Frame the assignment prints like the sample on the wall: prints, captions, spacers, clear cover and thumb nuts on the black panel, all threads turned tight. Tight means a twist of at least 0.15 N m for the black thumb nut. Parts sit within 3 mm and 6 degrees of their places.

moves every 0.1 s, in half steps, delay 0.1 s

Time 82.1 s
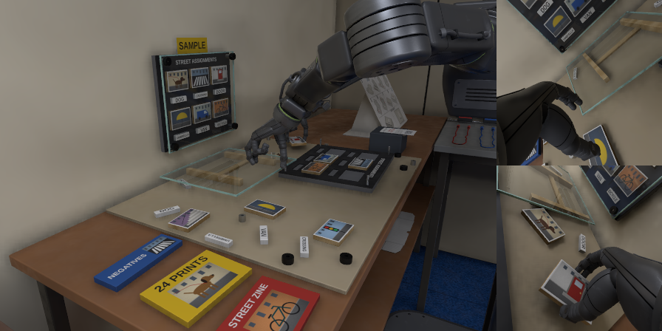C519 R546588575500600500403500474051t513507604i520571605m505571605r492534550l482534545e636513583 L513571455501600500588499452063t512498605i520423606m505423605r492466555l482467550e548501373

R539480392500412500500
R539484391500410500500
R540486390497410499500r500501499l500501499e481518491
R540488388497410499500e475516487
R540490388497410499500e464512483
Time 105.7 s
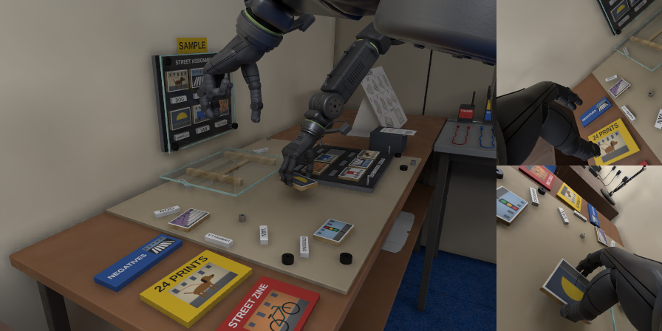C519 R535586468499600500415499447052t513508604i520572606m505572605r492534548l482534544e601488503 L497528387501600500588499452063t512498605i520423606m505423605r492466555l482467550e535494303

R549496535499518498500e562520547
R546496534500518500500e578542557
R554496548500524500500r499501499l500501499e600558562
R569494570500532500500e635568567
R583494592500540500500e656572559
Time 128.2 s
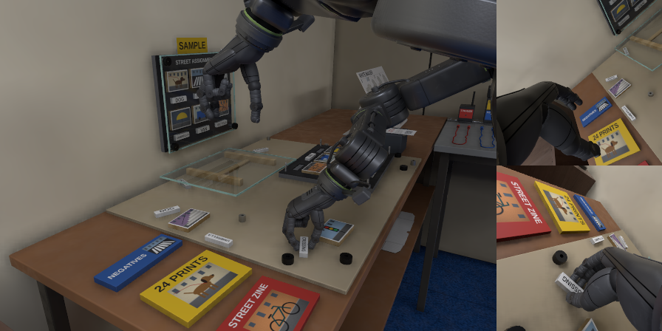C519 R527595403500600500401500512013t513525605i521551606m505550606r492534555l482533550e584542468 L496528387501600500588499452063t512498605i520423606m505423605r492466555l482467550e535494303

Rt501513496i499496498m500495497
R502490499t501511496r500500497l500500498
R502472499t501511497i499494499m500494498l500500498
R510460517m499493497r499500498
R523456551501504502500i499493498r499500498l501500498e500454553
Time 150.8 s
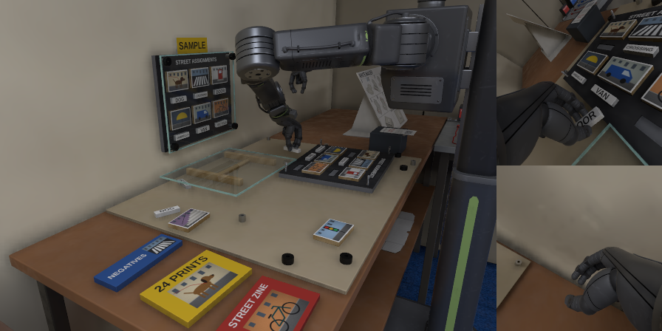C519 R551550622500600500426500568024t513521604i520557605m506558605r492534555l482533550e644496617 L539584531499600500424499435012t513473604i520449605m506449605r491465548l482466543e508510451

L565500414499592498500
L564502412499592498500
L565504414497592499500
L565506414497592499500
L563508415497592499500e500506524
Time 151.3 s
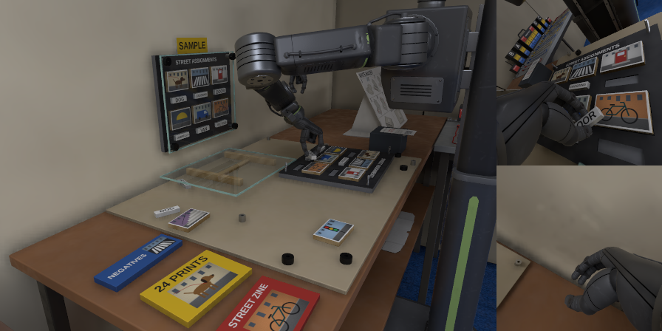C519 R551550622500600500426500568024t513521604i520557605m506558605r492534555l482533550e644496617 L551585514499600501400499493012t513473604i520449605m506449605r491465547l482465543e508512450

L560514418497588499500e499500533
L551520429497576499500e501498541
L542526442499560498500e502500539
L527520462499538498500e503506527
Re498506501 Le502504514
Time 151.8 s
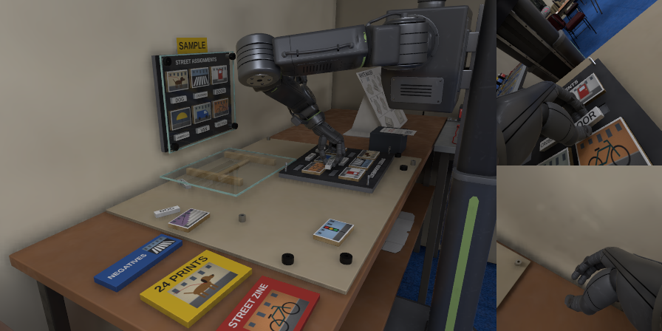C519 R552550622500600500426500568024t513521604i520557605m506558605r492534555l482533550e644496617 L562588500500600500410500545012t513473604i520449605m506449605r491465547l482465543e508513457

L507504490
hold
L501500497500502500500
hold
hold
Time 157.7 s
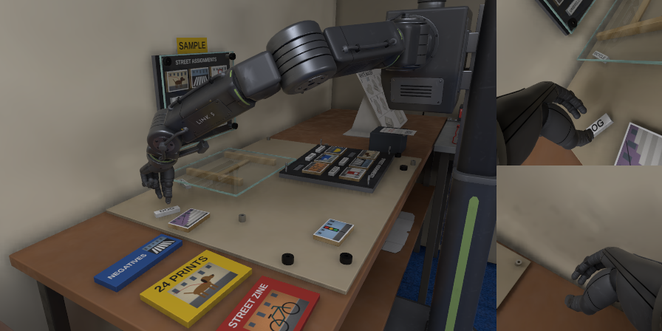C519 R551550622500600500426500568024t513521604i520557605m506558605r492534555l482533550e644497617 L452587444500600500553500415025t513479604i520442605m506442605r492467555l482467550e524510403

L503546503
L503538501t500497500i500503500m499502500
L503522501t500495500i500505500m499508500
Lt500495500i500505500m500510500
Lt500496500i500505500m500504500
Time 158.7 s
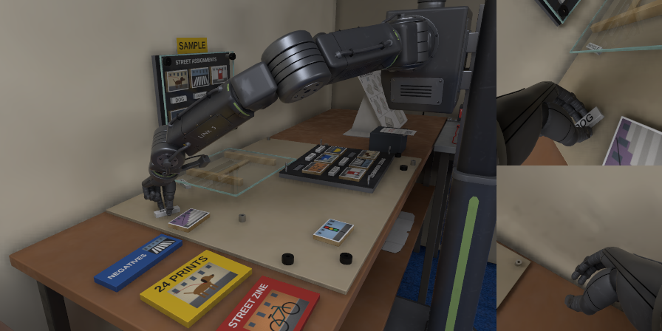C519 R551550622500600500426500568024t513521604i520557605m506558605r492534555l482533550e644497617 L452595445500600500553500415013t513474604i520449605m505449605r492466554l482467549e523513406

L503480501i499505499r500500498l501499498
L508464503500502500500i499506498r500500498l501500498
L531450519500514500500m499506497r500500498
L560444541500530500500r500500498l500500498
L589450561500548500500
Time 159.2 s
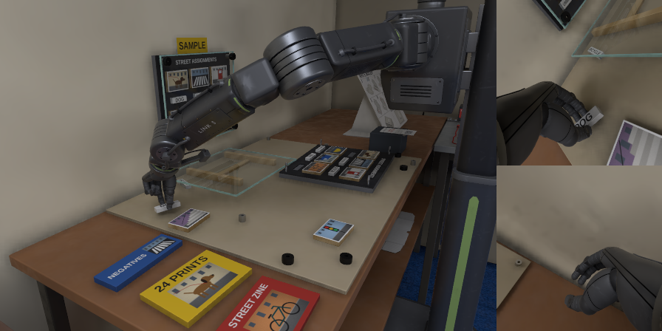C519 R551550622500600500426500568024t513521604i520557605m506558605r492534555l482533550e644497617 L454590446500600500550500413012t513473604i520449605m505449605r492466551l483467546e525510402

L606458575500558500500i499505499r500500498l500500498
L618468583500566500500
L622476586500568500500
L624480587501570497500r500499499l500499499
L624484587501570497500
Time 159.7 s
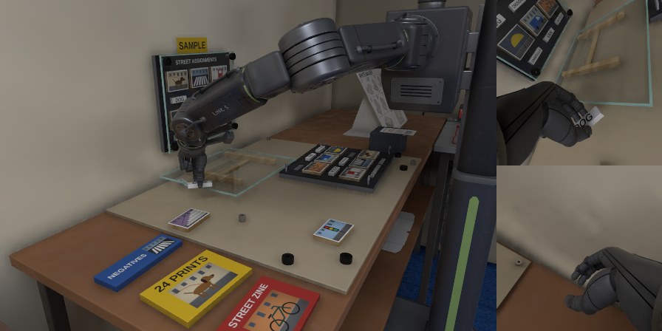C519 R551550622500600500426500568024t513521604i520557605m506558605r492534555l482533550e644497617 L475583462499600499512499401012t513474604i520449605m505450605r492467549l482467544e529508398

L624486587501570497500e481492517
L626488586502570499500
L626490586502570499500r500499499l500499499
L627492588500570500500
L627492588499568498500
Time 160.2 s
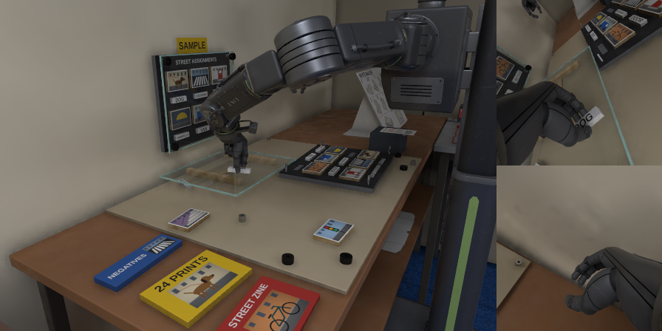C519 R551550622500600500426500568024t513521604i520557605m506558605r492534555l482533550e644497617 L500581479499600500464499407012t513474604i520449605m505450605r492465548l482465543e525507402

L625494589499570498500e447494572
L627494588501570497500e444494586
L626496586501570497500e443494598
L626498586501570497500
L626500586501570497500
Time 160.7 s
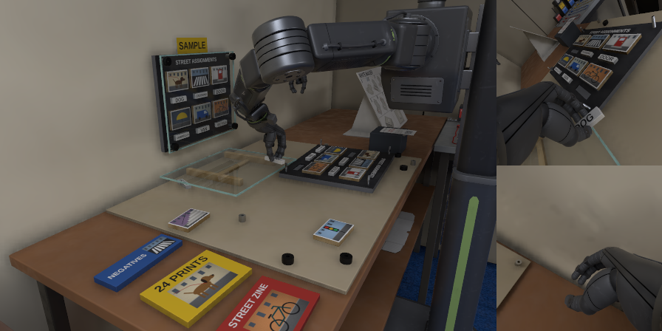C519 R551550622500600500426500568024t513521604i520557605m506558605r492534555l482533550e644497617 L524579497499600500425499434012t513474604i520449605m505450605r492465547l482465543e515506419

L626500586502568499500t499490497m500505498r499499499
L626502586502568499500e464510654
L626504586502568499500e475510665
L626506586500568500500e490512678
L624506587500568500500e507518681
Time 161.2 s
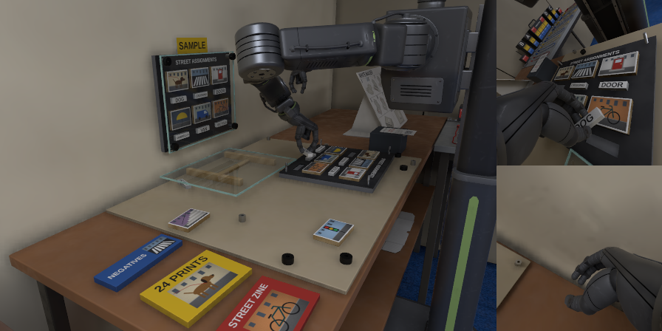C519 R551550622500600500426500568024t513521604i520557605m506558605r492534555l482533550e644497617 L549580514499600500403499477012t512474604i519449605m505449605r491464547l482465543e508508450

L625508584502568499500e526528681
L624512585501568497500e545534679
L623516583501568497500e562538674
L616522577502562499500e572536656
L605526569502556499500
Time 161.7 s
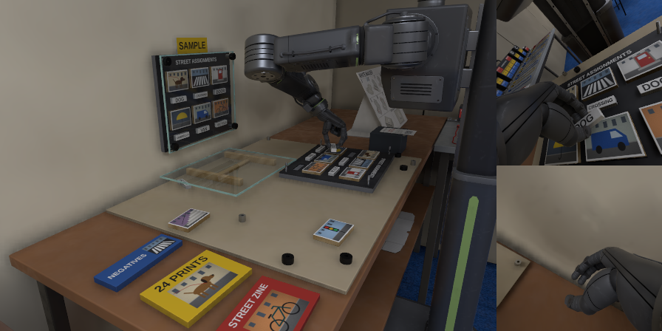C519 R552550622500600500426500568024t513521604i520557605m506558605r492534555l482533550e644497617 L574583532500600499403500524012t512474604i519449605m505449605r491464547l482465543e516514486

L583530553502544499500e570544598
L560534537502532499500e557552564
L536526521502520499500e537544534
hold
hold
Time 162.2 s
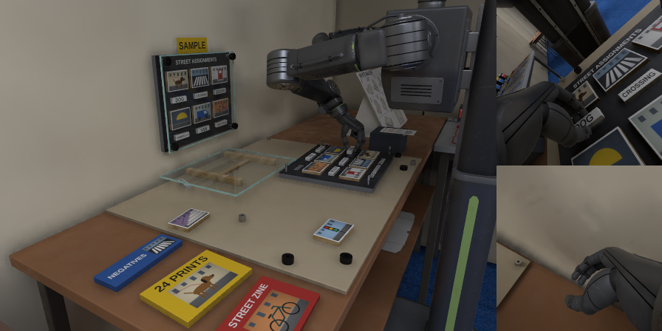C519 R552550622499600500426500568024t513521604i520557605m506558605r492534555l482533550e644497617 L588589542500600499413500549012t512474604i519449605m505449605r491464547l482465543e527522500

hold
hold
L500502496503498501500
L500506496t501490497m500506498e499516492
L500510496e500524489
L500510496500498500500e502528490
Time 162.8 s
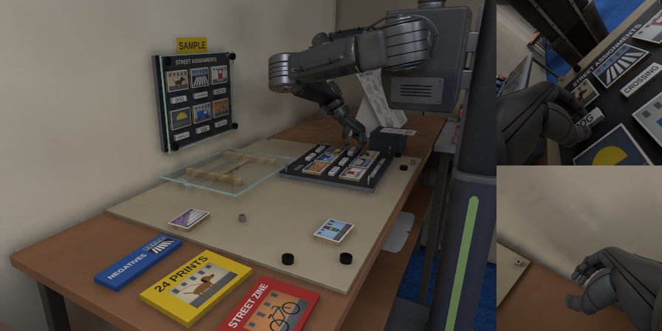C519 R552550622499600500426500568024t513521604i520557605m506558605r492534555l482533550e644497617 L588590542500600500413500549012t512474604i519449605m505449605r491464547l482465543e527524499

hold
hold
L501502497
hold
hold
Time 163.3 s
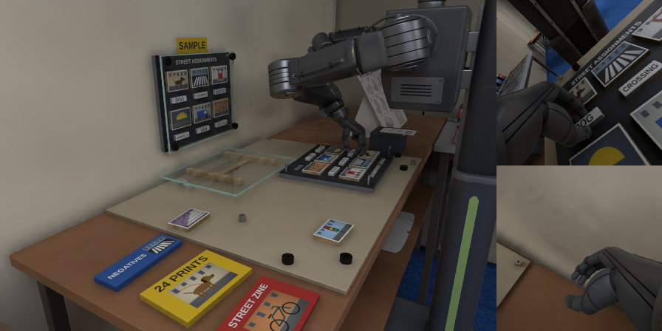C519 R552550622499600500426500568024t513521604i520557605m506558605r492534555l482533550e644497617 L588591542500600500412500548012t512474604i519449605m506449605r491464547l482465543e528527498

Lt501492498i500503499m499505498
Lt500497499i500501499m500502499
Lt500501500i500499500m500499500
Lt500501500i500498500m500498500
Lt500502500i500498500m500498500
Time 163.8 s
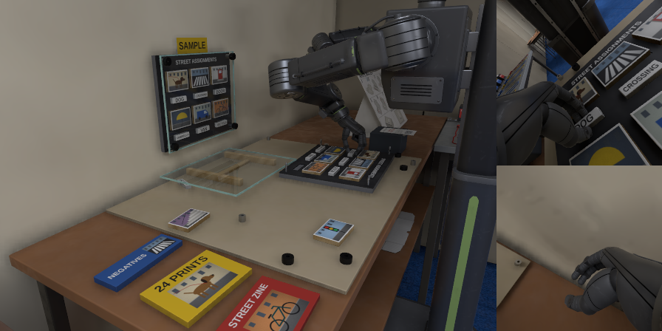C519 R552550622499600500426500568024t513521604i520557605m506558605r492534555l482533550e644497617 L588591542500600500412500548014t512475604i520448605m505448605r491464547l482465543e528527498

Lt500502500i500497500m500497500
Lt500504500i500496500m500496500
Li500497500
Lt500503500m500497500
Lt500502500
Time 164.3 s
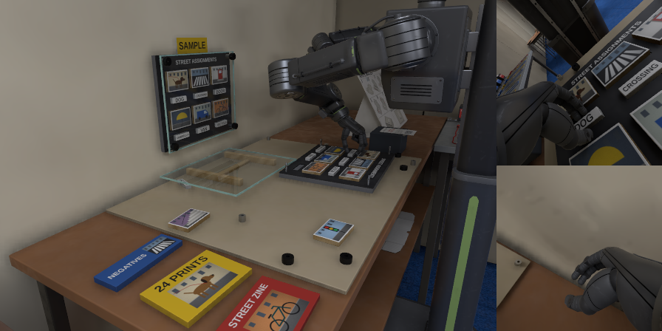C519 R551550622499600500426500568024t513521604i520557605m506558605r492534555l482533550e644497617 L588591542500600500412500548021t512479604i520444605m505445605r491464547l482465543e528527498

L501496497m501497501
L501480497e496498495
L495462494500496500500t501498501i500501501m500500501r500502509l501502507e488484492
L469456479500478500500t501496500i500504500m499505500e462476460
L439460462500454500500t500495500e435466418
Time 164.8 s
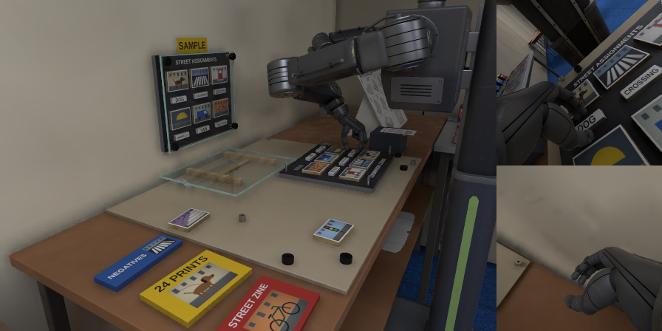C519 R552550622499600500426500568024t513521604i520557605m506558605r492534555l482533550e644497617 L587587541500600500411500545021t513478605i520445606m505445606r491466553l482467548e525525496

L412470445500432500500t500495500i500506500m500506500
L397478437500420500500t500496500m500505500l500500501
L391484433500416500500t500496500i500505500m500505500
L390488431500414500500t500496500i500506500m500506500
L388492432500414500500t500496500i500506500m500505500e467472333
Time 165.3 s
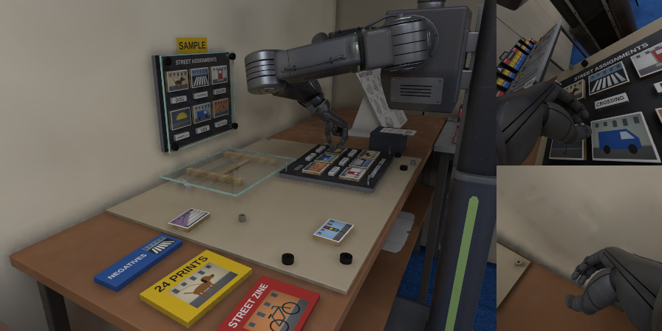C519 R551550622499600500426500568024t513521604i520557605m506558605r492534555l482533550e644497617 L567582529499600500400499494006t513472604i520453606m505453606r491466555l482467550e511519468

L388494432500414500500t500496500i500506500m500505500
L387494430500414500500t500496500
L387494430500414500500t500495500
L387494430500414500500t500495500
L388496432500412500500t500498499i500501499m500502499e532478367
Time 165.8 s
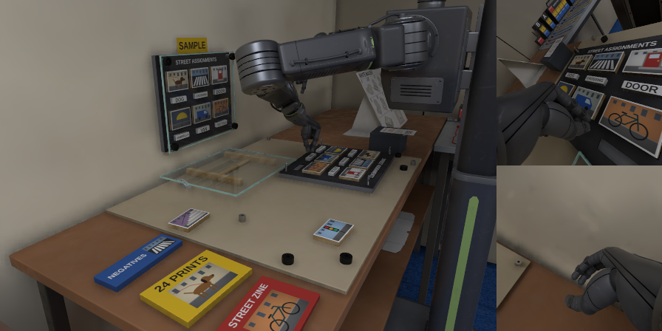C519 R551550622499600500426500568024t513521604i520557605m506558605r492534555l482533550e644497617 L543581516500600500422500438000t513466605i520458606m505458606r491466556l482467550e510514434

L388496432500412500500t500494498i499504499m500504498r500500499l500500499e539478382
L388496432500414500500i499503499m500503498r500500497l500500498
L388498432500414500500t500496499
L388498432500414500500i499502499l501500498
L388498432500414500500r500499498l501500498
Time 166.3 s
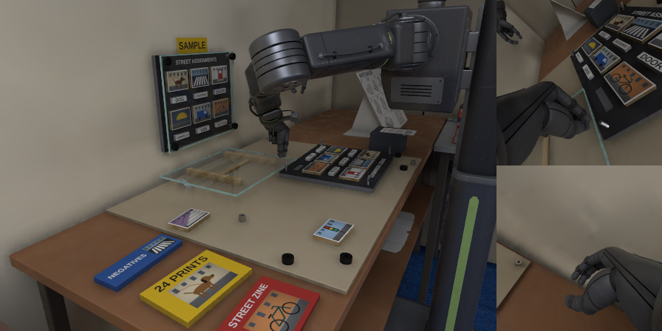C519 R551550622499600500426500568024t513521604i520557605m506558605r492534555l482533550e644497617 L520581502500600500472500404000t513466604i520459605m505459605r491466553l482467548e519511412

L386498433498414501500
L386500433498412501500l500499499
L386500433499412503500r500500499
L388500432499412503500
L388502432499414503500
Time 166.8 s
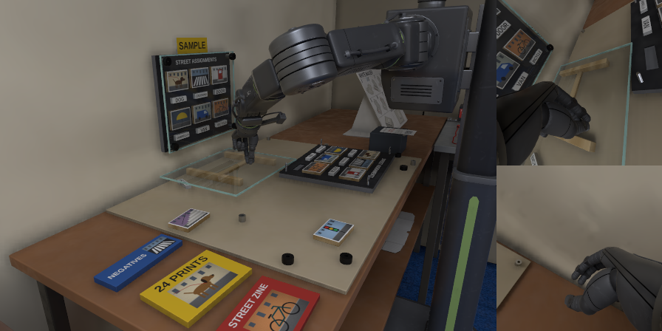C519 R551550622500600500426500568024t513521604i520557605m506558605r492534555l482533550e644497617 L497581489501600500532499405000t513466604i520458605m505459605r491465551l482466546e526510401

L386502433501414502500
L387504434501412502500
L387504434499412503500e491496509
L390506435498414501500e484498518
L397510441499420503500
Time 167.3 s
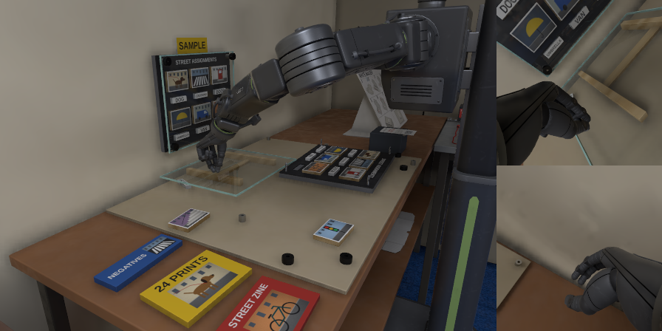C519 R551550622500600500426500568024t513521604i520557605m506558605r492534555l482533550e644497617 L474582475501600500581499441000t513466604i520458605m505459605r491465551l482466546e527510400

L411514448499430503500
L441512465499452503500
hold
L489500496
hold
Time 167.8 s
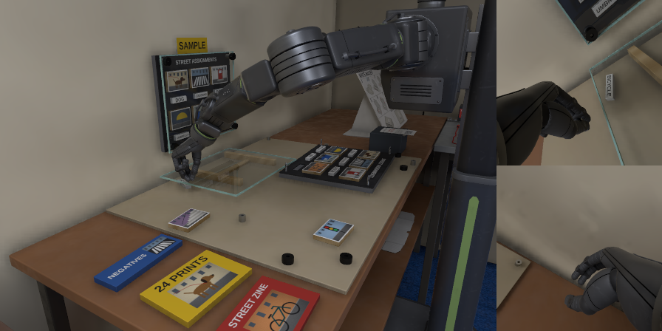C519 R551550622500600500426500568024t513521604i520557605m506558605r492534555l482533550e644497617 L462584468500600500595500469000t513466604i520458605m505459605r491465551l482466546e525511403

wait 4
L503498501
hold
hold
L503500501
hold
hold
hold
L505518502
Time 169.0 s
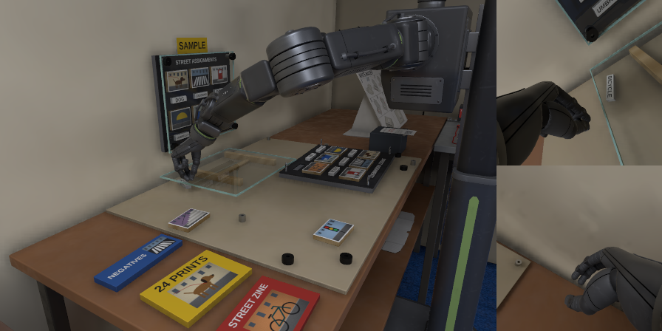C519 R551550622500600500426500568024t513521604i520557605m506558605r492534555l482533550e644497617 L462584469500600500595500470000t513466604i520458605m505459605r491465551l482466546e524511404

L509538505
L510544507
L508536507
L509520511
L514508516
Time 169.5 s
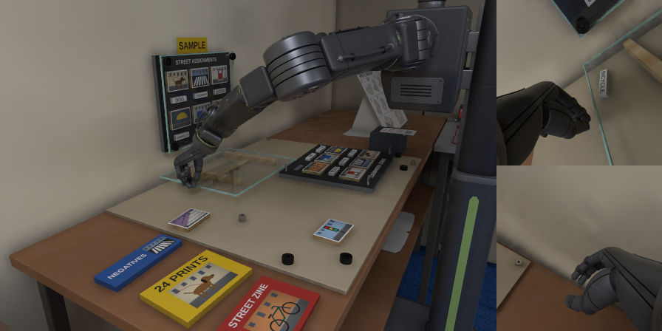C519 R551550622500600500426500568024t513521604i520557605m506558605r492534555l482533550e644497617 L463591470500600500595500470000t513466604i520458605m505459605r491465551l482466546e523514406

L518502525
L522500530
L524498535
L525498537
L525498537
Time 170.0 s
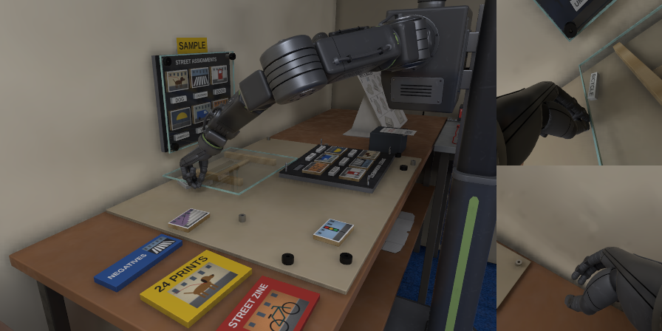C519 R551550622500600500426500568024t513521604i520557605m506558605r492534555l482533550e644497617 L467591475500600500595500470000t513466604i520459605m505459605r491465551l482466546e522515408

L526498539
L526498539
L525498537
L527498536
L524498535e486502524
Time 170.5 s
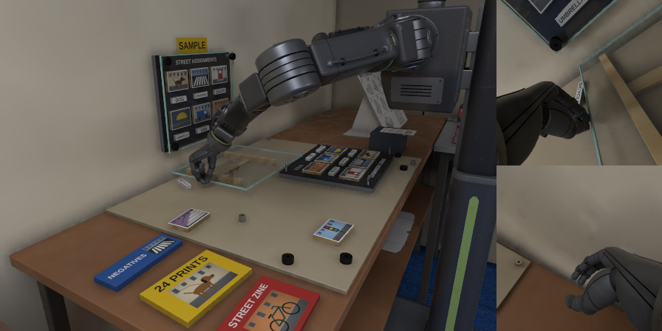C519 R551550622500600500426500568024t513521604i520557605m506558605r492534555l482533550e644497617 L472591483500600500595500470000t513466604i520458605m505459605r491465551l482466546e520516412

L520498524
L511494515
L503476501
L499456492
L498456490
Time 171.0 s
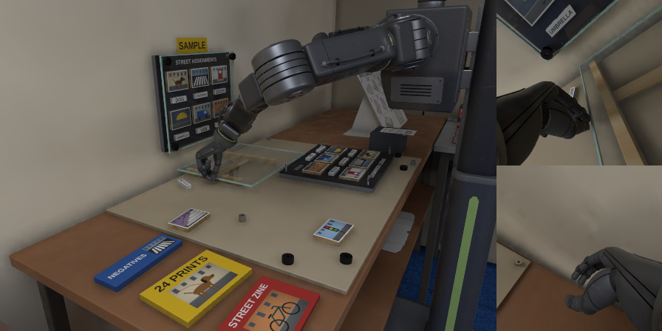C519 R551550622500600500426500568024t513521604i520557605m506558605r492534555l482533550e644497617 L474590487500600500595500470000t513466604i520458605m505459605r491465551l482466546e519515412

hold
hold
L500496500
hold
hold
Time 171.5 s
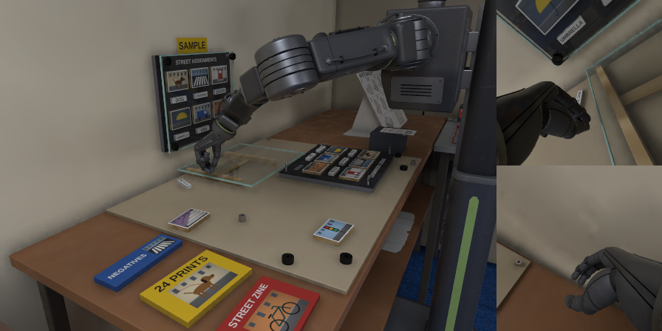C519 R551550622500600500426500568024t513521604i520557605m506558605r492534555l482533550e644497617 L474585486500600500595500470000t513466604i520458605m505459605r491465551l482466546e519514411

L502478499
L502458499
L502446499
L502448499
L502462499
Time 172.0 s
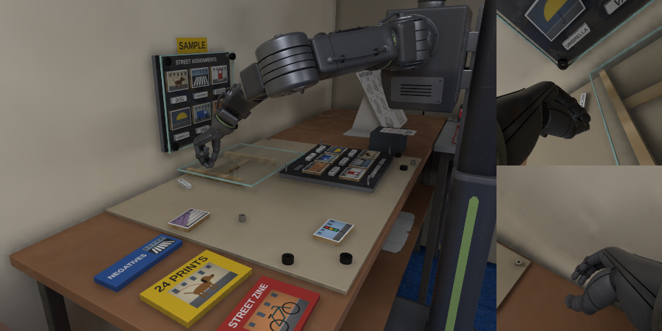C519 R551550622500600500426500568024t513521604i520557605m506558605r492534555l482533550e644497617 L474579486500600500595500470000t513466604i520458605m505459605r491465551l482466546e520512410

hold
hold
L502496499
hold
hold
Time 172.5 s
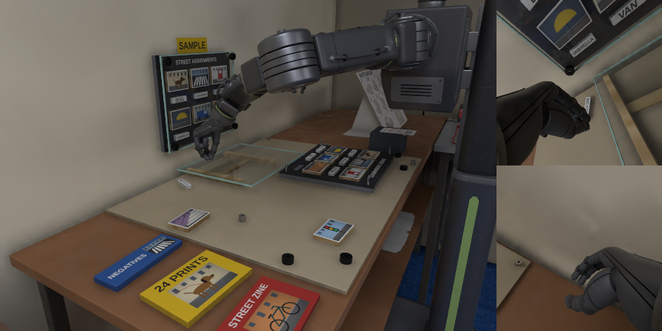C519 R551550622500600500426500568024t513521604i520557605m506558605r492534555l482533550e644497617 L474576486500600500595500470000t513466604i520458605m505459605r491465551l482466546e520511409

hold
B499501500
B493507499
B483517499
B474526498
B472527498
